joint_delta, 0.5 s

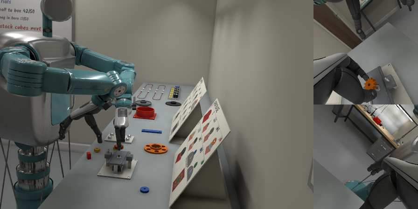R joints 100 60 -100 114 117 -104 -125, 330 -299 145, 0 0 -100, -100 -1 0, 96, tips 15 -19 119, 21 113 120, 4 113 122. L joints 86 -4 -92 78 72 -50 11, 438 -188 94, 0 1 -100, -27 96 1, 15, tips 15 -26 124, 15 -67 125, 6 -45 63. Torso joints 280. Base. Camera 671 -1260 533, -9 97 -24, 99 11 7

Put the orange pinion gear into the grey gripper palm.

Rt500500500i500500499m500500500 L475494492481484518490486t501487497i502512497m500500500 B500500500
